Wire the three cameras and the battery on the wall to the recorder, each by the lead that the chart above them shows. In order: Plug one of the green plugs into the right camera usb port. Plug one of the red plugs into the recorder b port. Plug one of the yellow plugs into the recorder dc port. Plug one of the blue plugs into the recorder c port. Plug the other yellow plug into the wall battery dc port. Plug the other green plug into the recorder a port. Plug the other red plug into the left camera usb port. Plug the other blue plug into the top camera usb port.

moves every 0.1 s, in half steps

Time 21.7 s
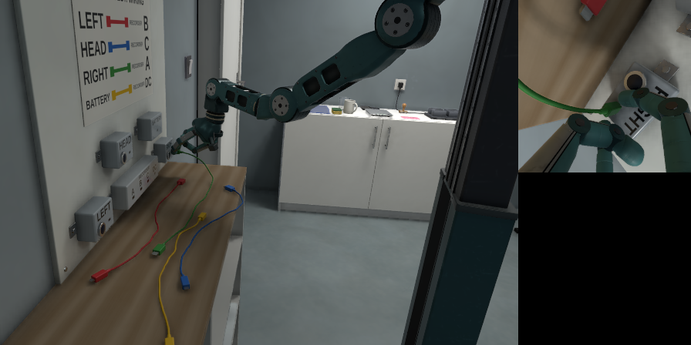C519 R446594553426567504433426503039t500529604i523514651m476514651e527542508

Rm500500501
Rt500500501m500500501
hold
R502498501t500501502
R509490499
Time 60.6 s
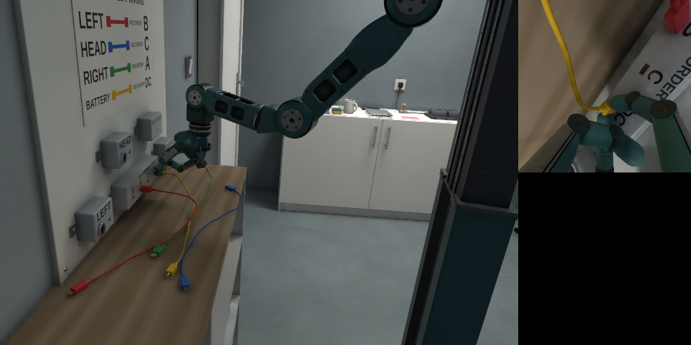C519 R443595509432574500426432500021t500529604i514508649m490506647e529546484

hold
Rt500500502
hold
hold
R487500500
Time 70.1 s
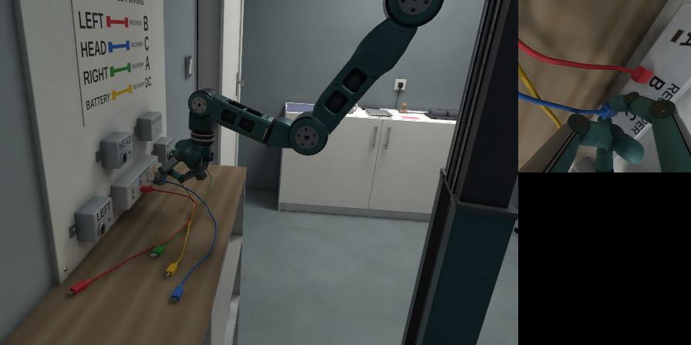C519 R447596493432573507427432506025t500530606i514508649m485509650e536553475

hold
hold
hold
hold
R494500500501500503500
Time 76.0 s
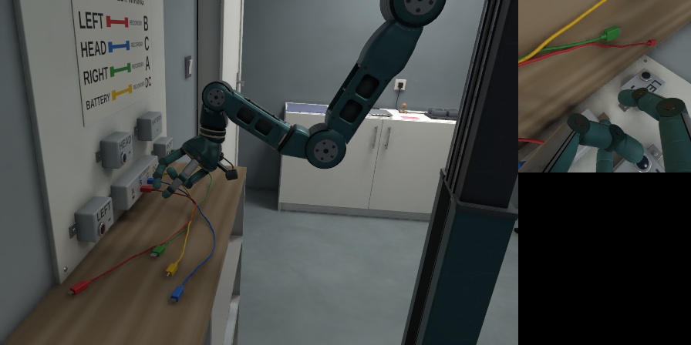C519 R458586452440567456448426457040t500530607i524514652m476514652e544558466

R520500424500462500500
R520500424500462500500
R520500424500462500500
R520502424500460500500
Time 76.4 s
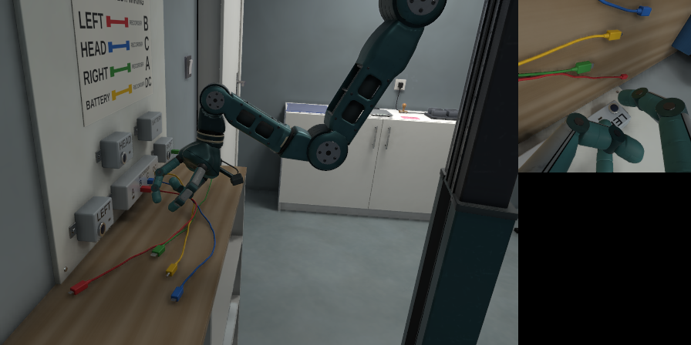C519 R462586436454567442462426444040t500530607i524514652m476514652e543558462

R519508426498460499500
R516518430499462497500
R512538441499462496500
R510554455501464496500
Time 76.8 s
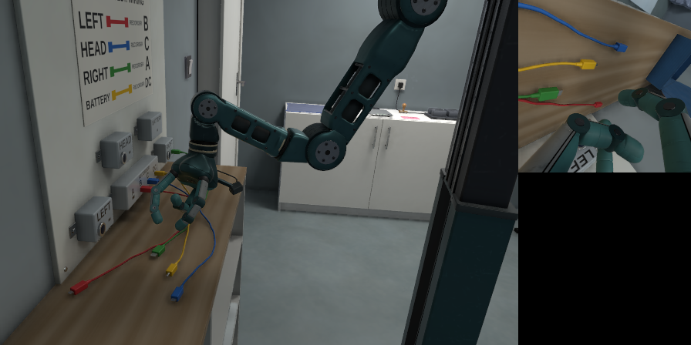C519 R466590421473568431478426436040t500530607i524514652m476514652e540556459

R506556475501474496500
R503548490501484496500
R500528500
R499510502500498500500
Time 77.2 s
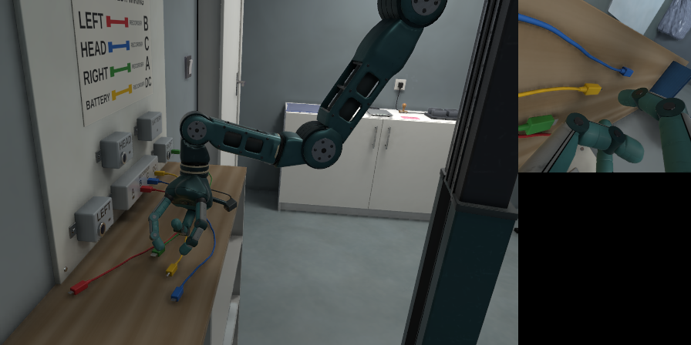C519 R468599418485569429485427433040t500530607i524514652m476514652e538555458

hold
hold
R500512500
R500526500
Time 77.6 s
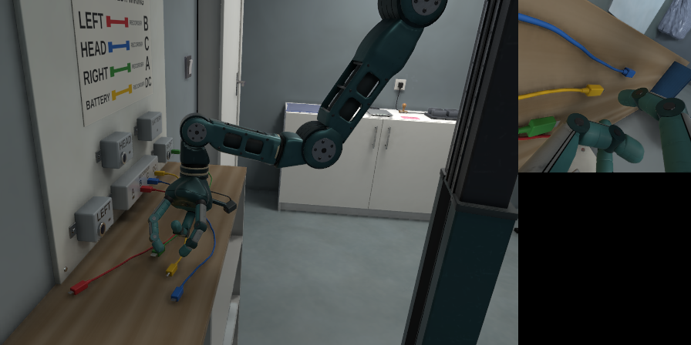C519 R467601418485569429485427433040t500530607i524514652m476514652e538555458

R501534503
R501534503
R501532503
R500528500
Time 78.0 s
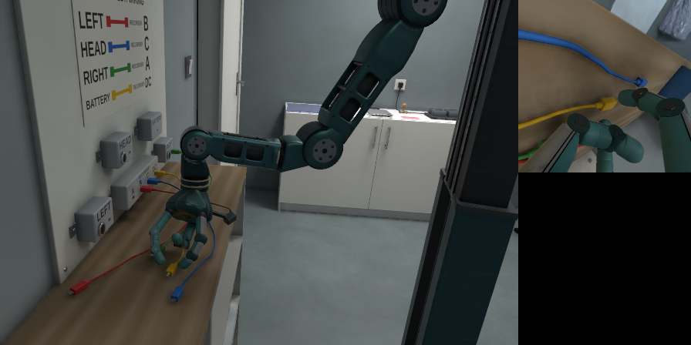C519 R468608418485568429485427433040t500530607i524514652m476514652e539555458

R500518500
hold
hold
hold
Ri492496502m508496502
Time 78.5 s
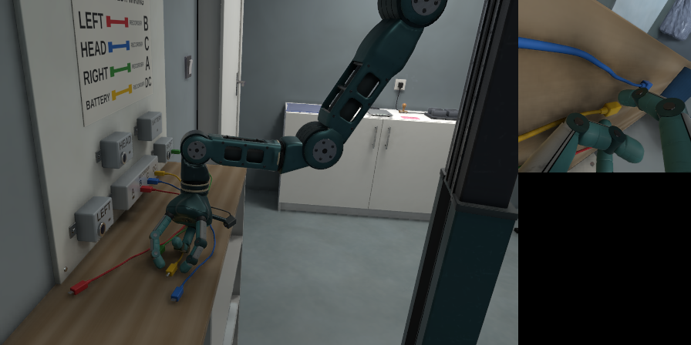C519 R468609418484568429485427433040t500530607i523514652m476514653e539555458

Ri485491494m515491494
Ri484491493m516491493
Ri484491492m516491492
Ri485491490m515491490
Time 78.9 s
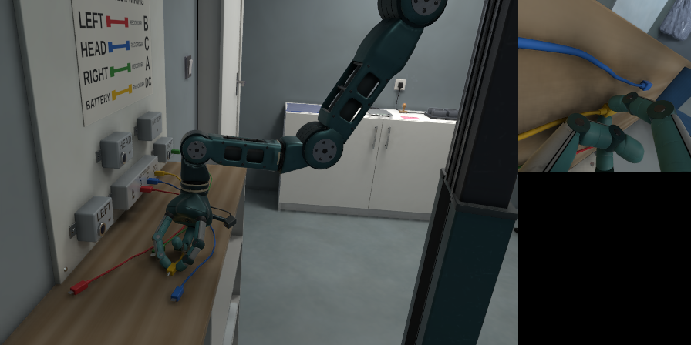C519 R468609418484568429485427433023t500530607i513507650m487507650e539555458

hold
hold
Rt500499499
Rt500499498
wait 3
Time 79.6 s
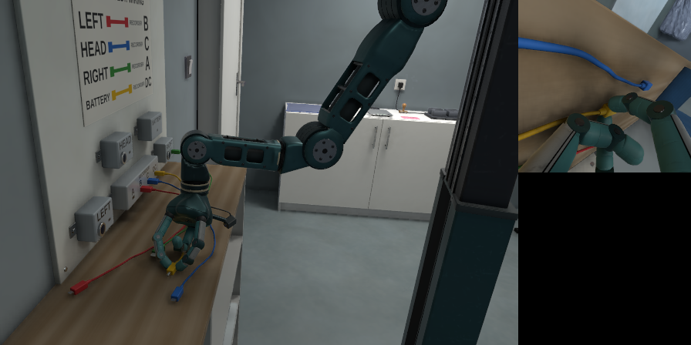C519 R468609418484568429485427433021t500529605i512507649m487507649e539555458

R500496500e500494500
R500482500e500480500
R500466500e500464500
R500458500e500458500
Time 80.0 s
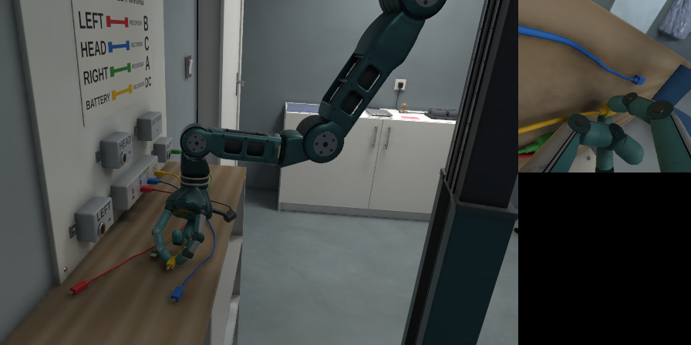C519 R467606418484568429485427433021t500529605i512507649m487507649e539552458

R502464501e500464500
R502480501e500478500
R500494500
hold
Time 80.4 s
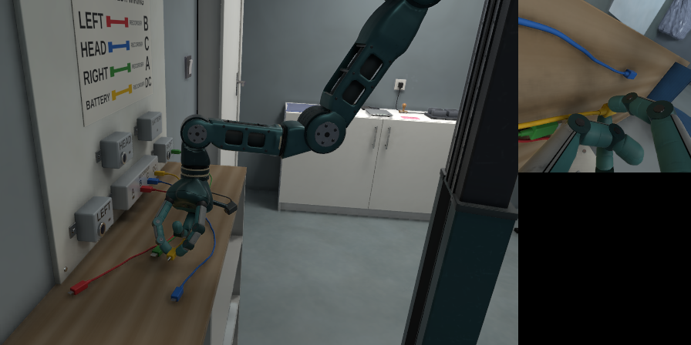C519 R468601418484569429485427433021t500529605i512507649m487507649e539546458

hold
hold
R499472502498502499500
R500446506498508499500
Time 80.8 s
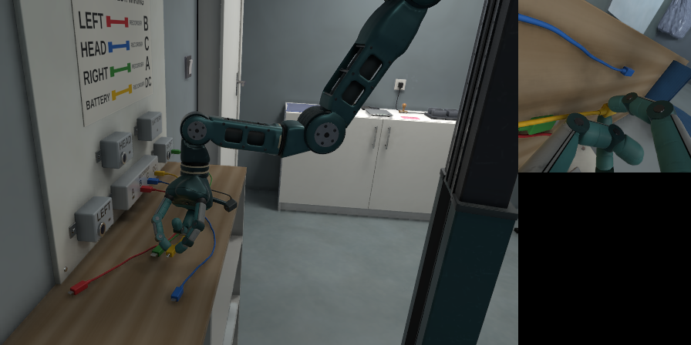C519 R467599418484568429485427433021t500529605i512507649m487507649e539547458

R500430521500520500500
R498432539500530500500
R491442560500536500500
R489460576499538502500
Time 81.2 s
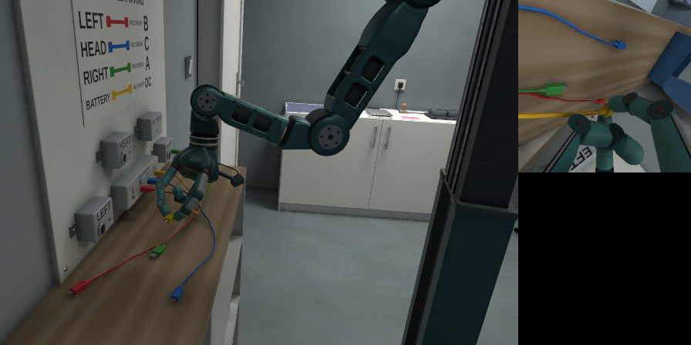C519 R466585428468568434471427438021t500529605i512507649m487507649e542548460

R487476586499538502500
R487484588499538502500
R487486588500536500500
R487486588500536500500
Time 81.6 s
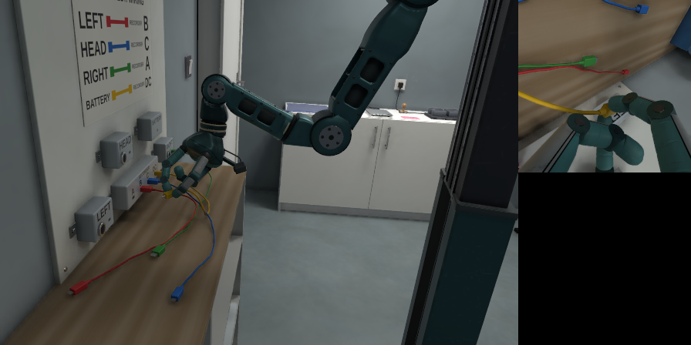C519 R463581446451568445456426448021t500529605i512507649m487507649e545550465

R485486588499538502500
R485488588499538502500
R487486588499538502500
R487486588500538500500
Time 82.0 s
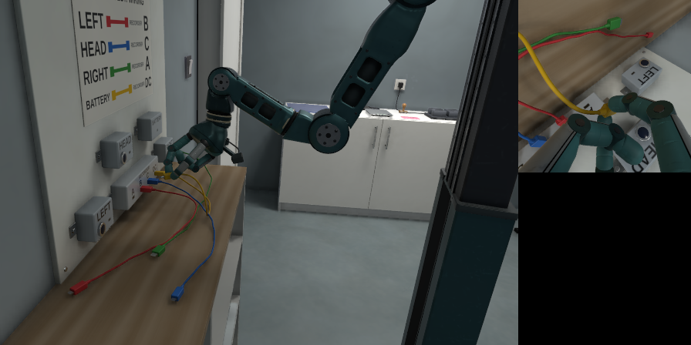C519 R459578465438567459445425462021t500529605i512507649m488507649e546550470

R485486588500538500500
R485486588500538500500
R485486588499538502500
R485486588500540500500
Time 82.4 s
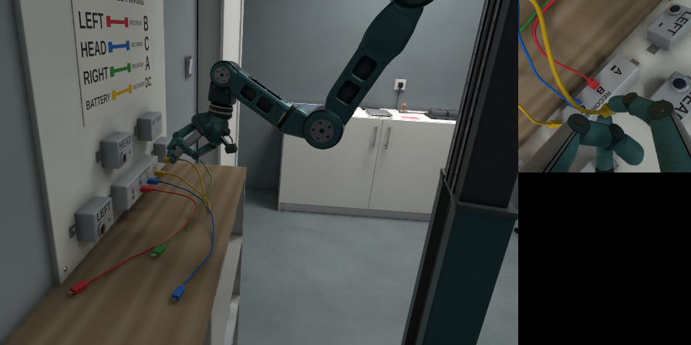C519 R456576483429566477437425479021t500529605i512507649m488507649e544549474

R485486588500538500500
R485486588500538500500
R485486588501538498500
R486486584499538497500
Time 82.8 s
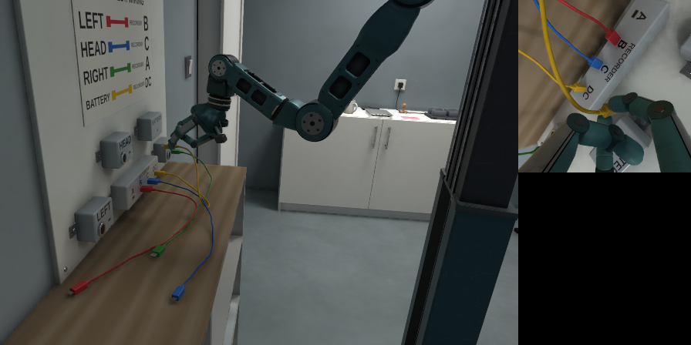C519 R452573502426567497433426497021t500529605i512507649m488507649e541546479

R488488572499528496500
R491492554499516496500
R495494530
hold
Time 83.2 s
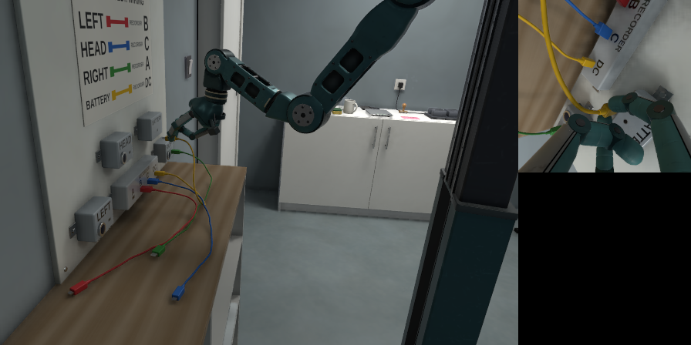C519 R451571512427568504432427505021t500529605i512507649m488507649e536543484

R500500500500502500500
hold
R501500498500500500500
R500500500
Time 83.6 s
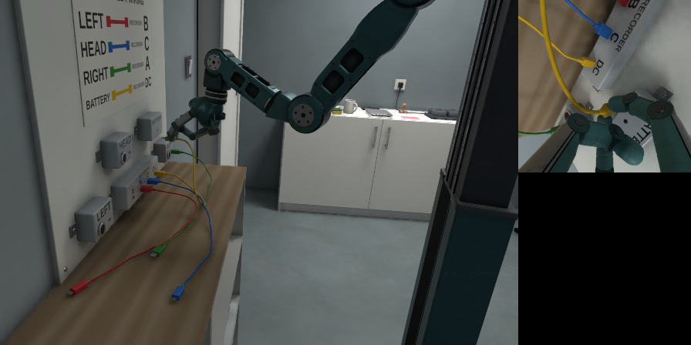C519 R451571512427568505432427505021t500529605i512507649m488507649e536543484

R499496508
R497490516501500503500
R493484521503498505500
R488480524
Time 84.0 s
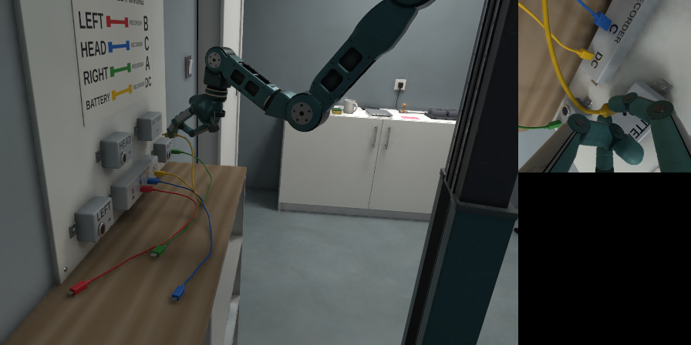C519 R450570514426567505433426504021t500529605i512507649m488507649e536542485

R486484519
R484492512
R488498505
hold
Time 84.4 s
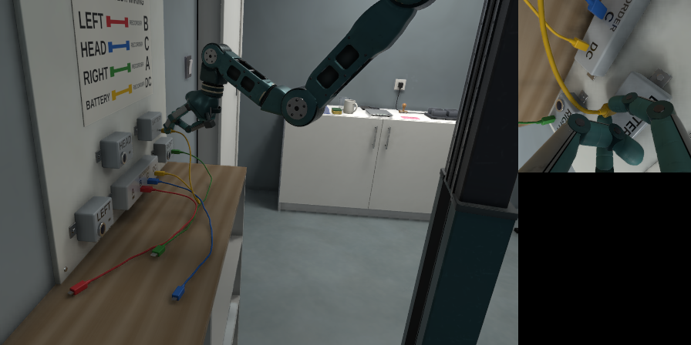C519 R447567517426567505433425503021t500529605i512507649m488507649e533539487

hold
hold
R500500500
R497500501
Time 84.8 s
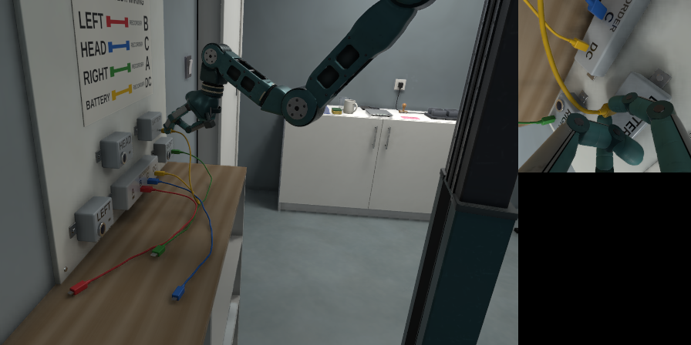C519 R447567517426567505433425503021t500529605i512507649m488507649e533539487

R494500500
R492500499
R489498501
R487498500
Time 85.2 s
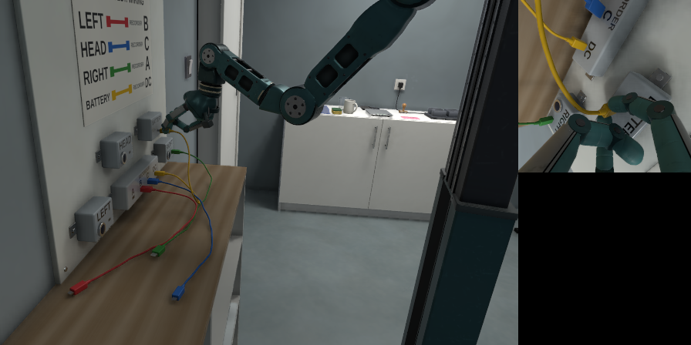C519 R446567517426567505433426504021t500529605i512507649m488507649e532539488

R489498501499500502500
hold
hold
hold
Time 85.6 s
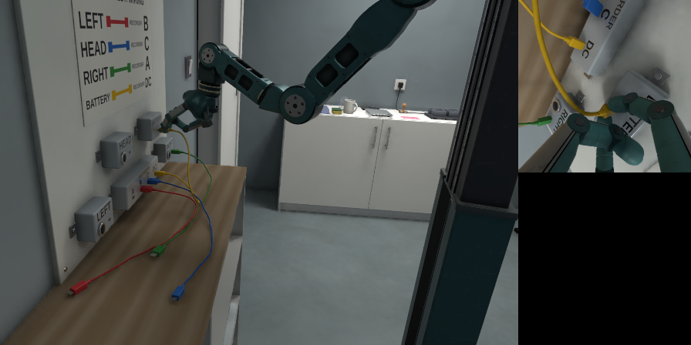C519 R445567517425566504434425504021t500529605i512507649m488507649e531538488

hold
R491502501
R485504502
R483504501
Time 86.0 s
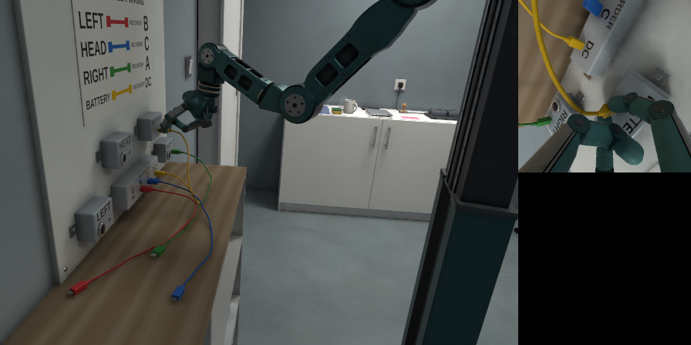C519 R445567517425566504434425504021t500529605i512507648m488507648e531538488

R480502502
R477504501
R474504502
Rt500500499
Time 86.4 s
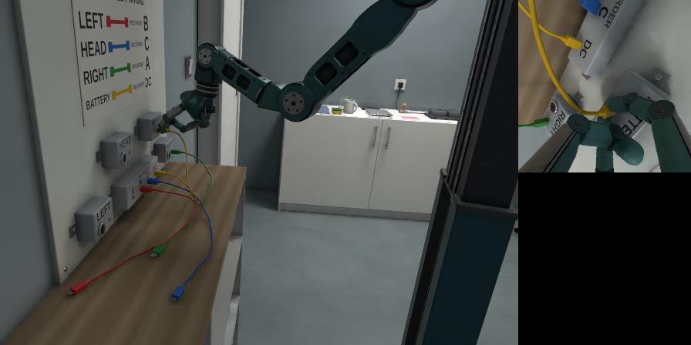C519 R443568517425567504434425504021t500529605i512507648m488507648e530537488

hold
Rt500500501
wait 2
R487502500t500500501
R494500500
R498500499
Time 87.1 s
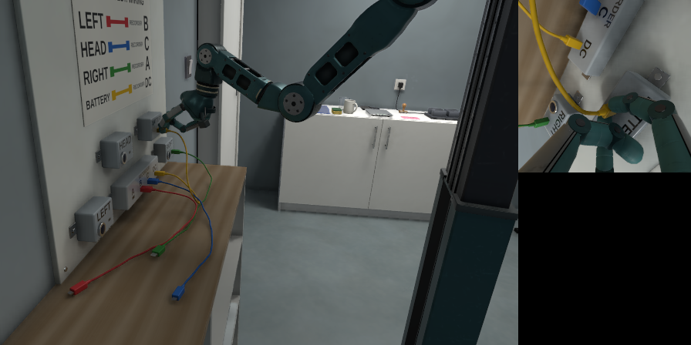C519 R443567517425566505434425504021t500529606i512507648m488507648e530537488

R503500499
R503500499
R502500501
hold
hold
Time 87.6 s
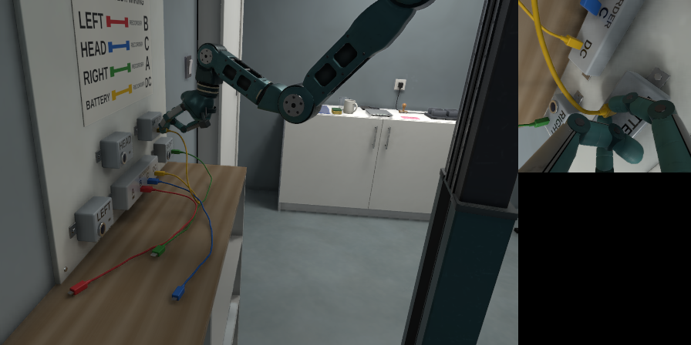C519 R444567517425566504434425504022t500529606i512507648m488507648e531538488

Ri507504499m493504499
hold
Ri507504498m493504498
Ri508504498m492504498
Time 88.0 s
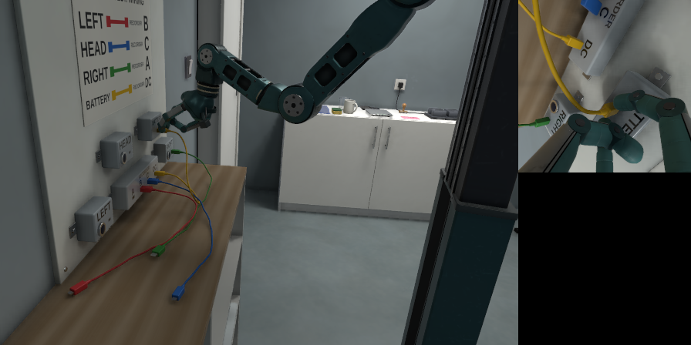C519 R444567517425566504434425504031t500529606i519511647m481511647e531538488

Rt500500498i508505503m492505503
Ri504503504m495503504
R499500497i500500503m500500503
Ri499500503m501500503
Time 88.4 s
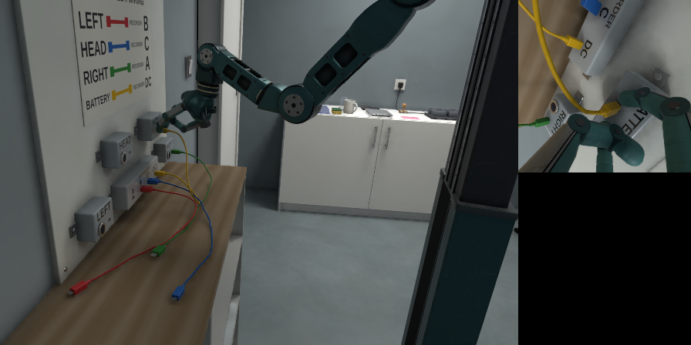C519 R444567517425566504434425504039t500529604i524514650m476514650e531538488

R501500498
Rt500500501
Ri500500501m500500501
Rt500500502
R503498499
R512484489503498505500
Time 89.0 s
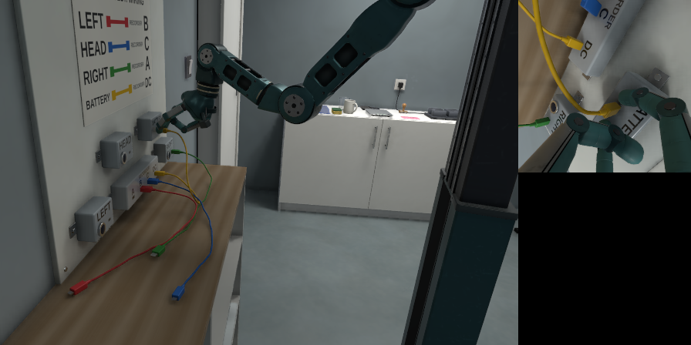C519 R444567517425566504434425504040t500529606i524514652m476514652e531538488

R522472476505492510500
R525480447507480511500
R524498424506470506500
R517516413504462501500
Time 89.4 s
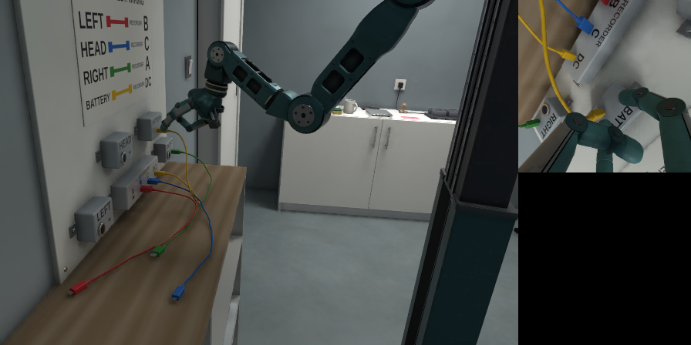C519 R449564507421562498439421493040t500529606i524514652m476514652e537543483

R511524411503460499500
R507528412501460496500
R507528412502462494500
R509528411502462494500
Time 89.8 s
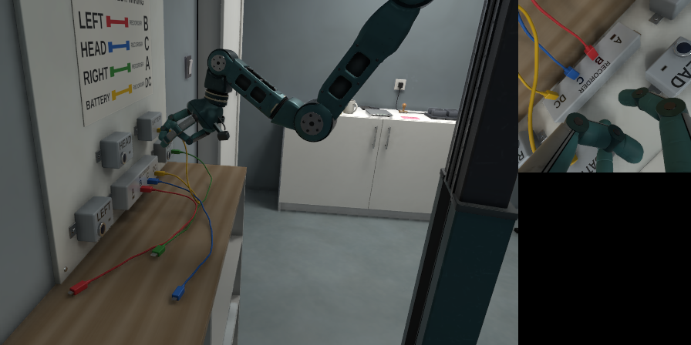C519 R451569488426564477441423475040t500529606i524514652m476514652e540546477

R511528411502462494500
R509526411502460494500
R509526413500460494500
R508528414500462494500
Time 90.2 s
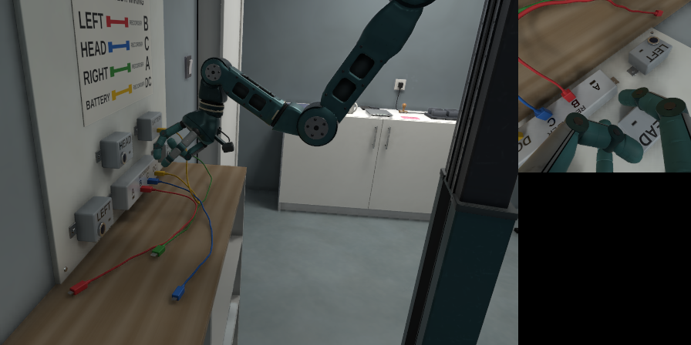C519 R454575469438567459448426458039t500529606i524514652m476514652e540547472

R509528413502462494500
R509528413502462494500
R507526412502462494500
R506532414502462494500
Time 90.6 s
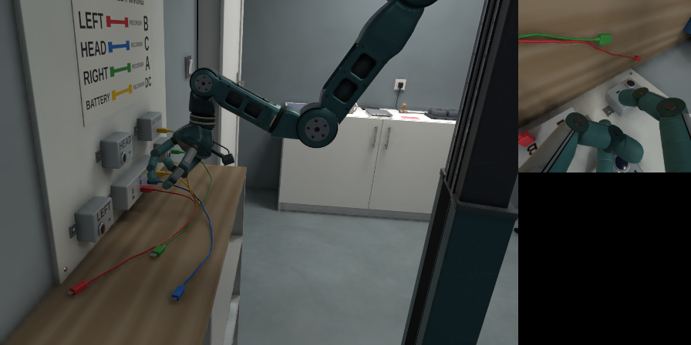C519 R456581451454570445458428444040t500529606i524514652m476514652e538546467

R507540418502462494500
R507558433502462494500
R504568449503462497500
R501566471503472499500
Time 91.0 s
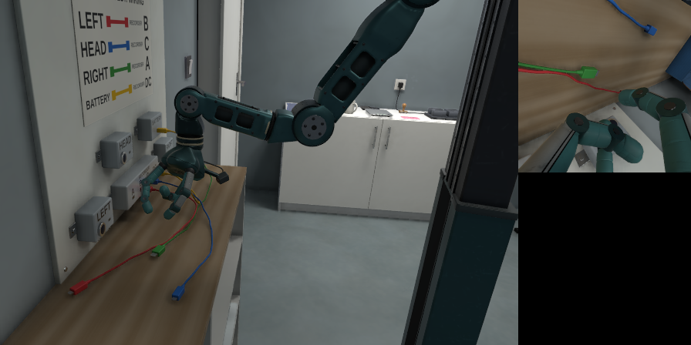C519 R458592436473572436472431433039t500529606i524514652m476514652e534544463

R502554488501484498500
R500530500501494498500
R501510503
hold
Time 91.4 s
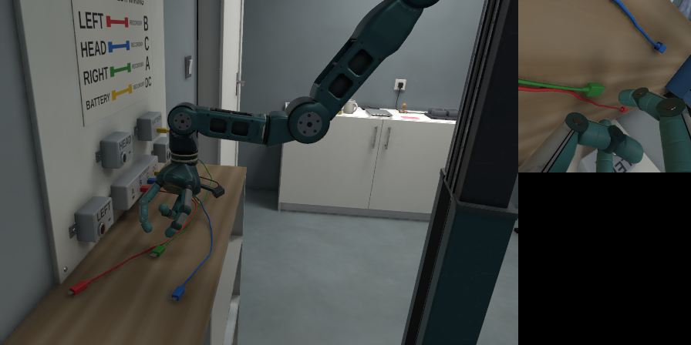C519 R458599435479573435477431431040t500529606i524514652m476514652e532543462

hold
R496512486500498500500
R494524473
R494532471
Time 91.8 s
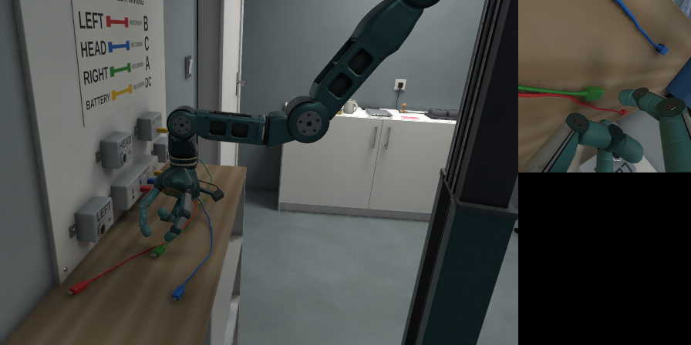C519 R458602432480573435478431431040t500529606i524514652m476514652e531542461

R496534480
R501532492
R503526503
R505518523
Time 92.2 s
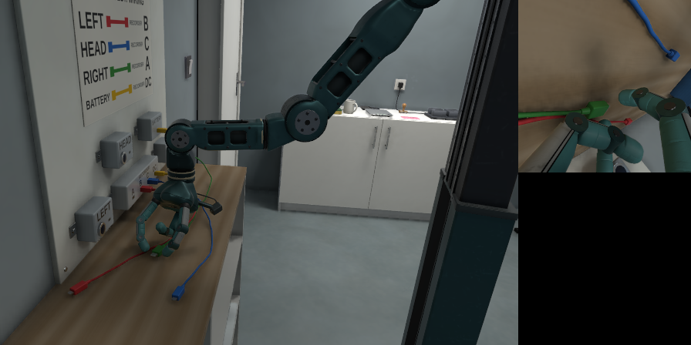C519 R457608430480573435478431431040t500529606i524514652m476514652e530541460

R506510535
R506504529
hold
hold
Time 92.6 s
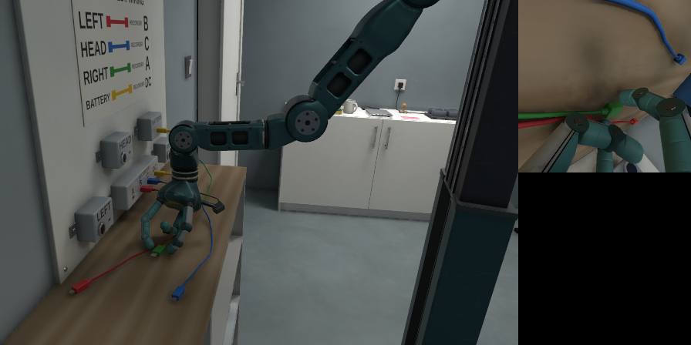C519 R458610435480573434478431431040t500529606i524514652m476514652e531542462

R498498499502500501500
hold
R500500500
hold
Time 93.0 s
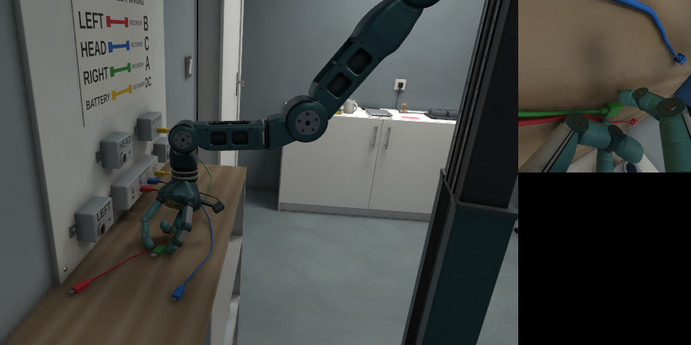C519 R458609435479573435478432430040t500529606i524514652m476514652e531542462

Ri493496501m507496501
Ri485491494m515491494
R500500500i485491493m516491493
Ri484491491m516491492
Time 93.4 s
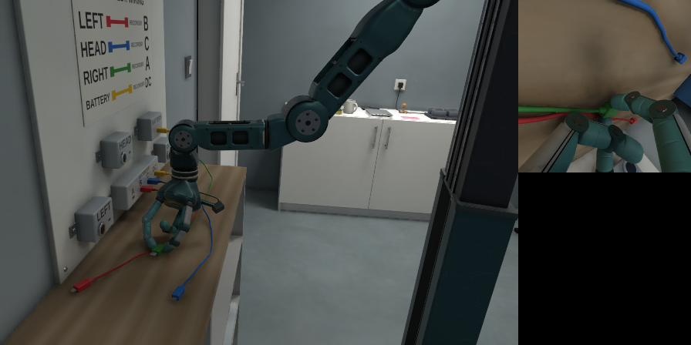C519 R458609435479573435478432430028t500529606i515509651m482511652e531542462

Ri486492492m515491491
Ri486492491
Ri486492490
Ri486492491m516491491
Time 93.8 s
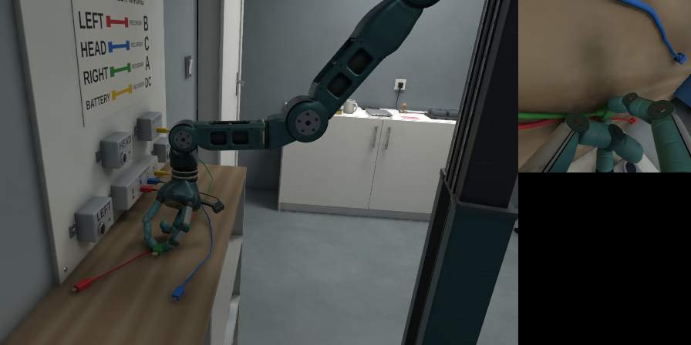C519 R458609435479573435478432430025t500529606i512507648m483510651e531542462

hold
Ri487493492
hold
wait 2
R502480501500502500500
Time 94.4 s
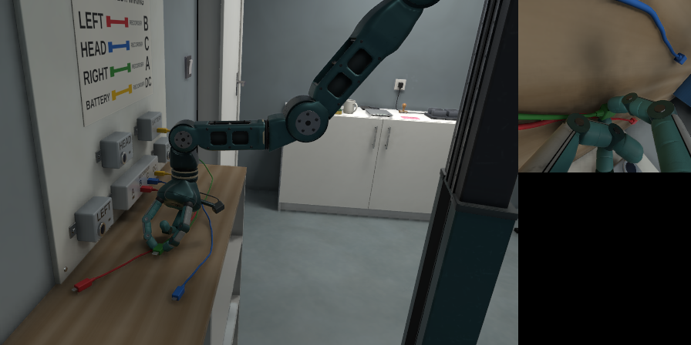C519 R458609435479573435478432430025t500529606i512507648m483510651e531542462

R502458501500506500500
R500446500500518500500
R502450501498530499500
R501454503498536499500
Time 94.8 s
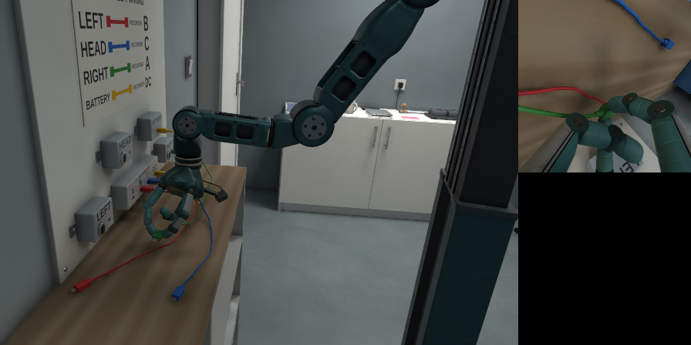C519 R458600435471573438470432434025t500529606i512507648m483510651e535545462

R501456504498536499500
R499456510500536500500
R499460516500536500500
R496466526498536499500
